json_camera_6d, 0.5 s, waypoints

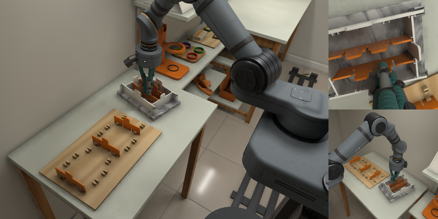R -69 -81 1078, -6 75 66, 97 21 -14, 10. Camera 1535, 7 -75 -66
{"arm": {"position": [-0.069, -0.081, 1.078], "rotation": [0.240, -0.633, 0.736, 0.969, 0.206, -0.139], "gripper": 0.010}}

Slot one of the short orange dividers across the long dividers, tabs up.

{"arm": {"position": [-0.069, -0.080, 1.079], "rotation": [0.240, -0.634, 0.735, 0.968, 0.208, -0.137], "gripper": 0.019}}
